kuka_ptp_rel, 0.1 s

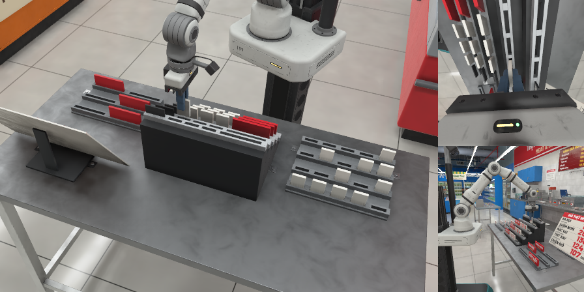R joints -11 34 92 0 53 81, 628 107 192, 0 0 -100, 94 33 0, 7. Torso joints 533. Base. Camera 1303 768 957, -56 -44 -70, -64 77 3

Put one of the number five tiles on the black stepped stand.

PTP_REL {A1 -0.01, A2 0.10, A3 0.04, A4 0.00, A5 -0.14, A6 0.01}
GRIP(0.3)
